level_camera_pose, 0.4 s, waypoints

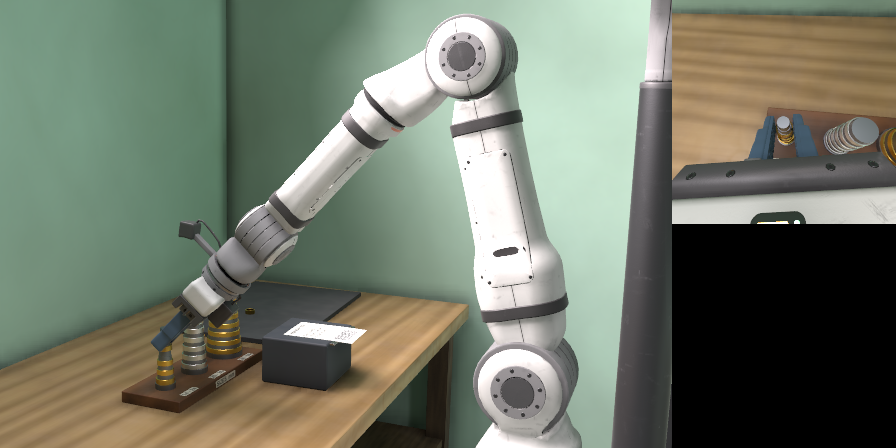R -243 371 1160, -67 73 15, 21 0 98, 21. Base. Camera 465, 0 17 99, 100 -2 0
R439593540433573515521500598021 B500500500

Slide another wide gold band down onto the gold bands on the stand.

R439595540430570515521500598013
